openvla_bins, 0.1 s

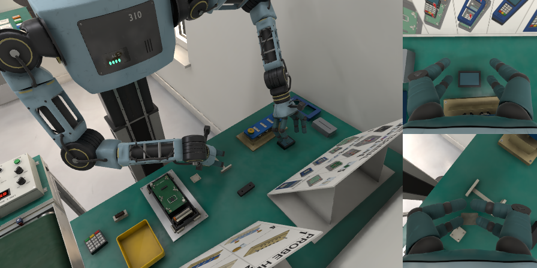R 24 84 865, 20 20 96, 96 17 -23, 4, tips 19 -12 106, 19 8 104, -19 18 109, -19 -19 109. L 339 2 893, 35 90 25, -84 42 -33, 67, tips 19 42 131, 19 -42 131, -19 -42 131, -19 42 131. Base. Camera 741, -6 -68 -73

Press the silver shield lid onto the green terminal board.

128 128 128 128 128 128 10 128 128 128 128 128 128 128 128 128 128 128 128 128 128 128 128 128 128 155 128 128 128 128 128 128 128 128 128 128 128 128 128 128 128
